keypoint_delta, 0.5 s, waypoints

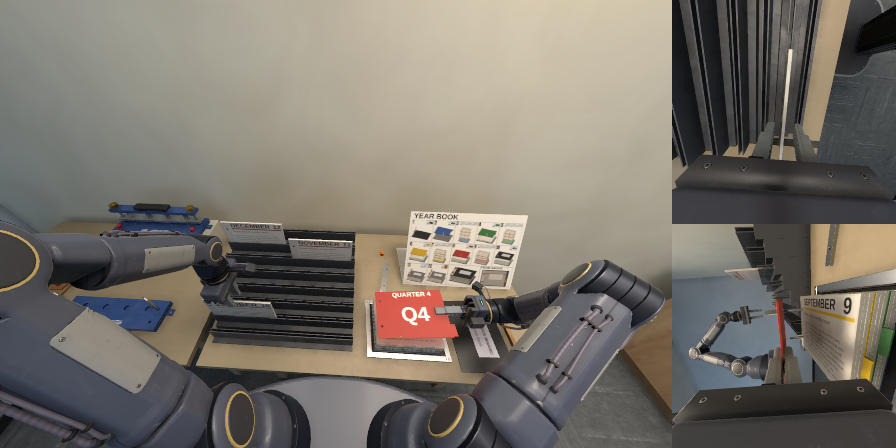R 314 674 299, -99 15 5, 15 99 -1, 2. L -301 615 316, 0 100 0, -6 0 -100, 26. Base. Camera 1595, 0 70 71, 100 0 0

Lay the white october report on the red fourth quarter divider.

R500523500501504500499495500 L500531501500500500500500500 B500500500
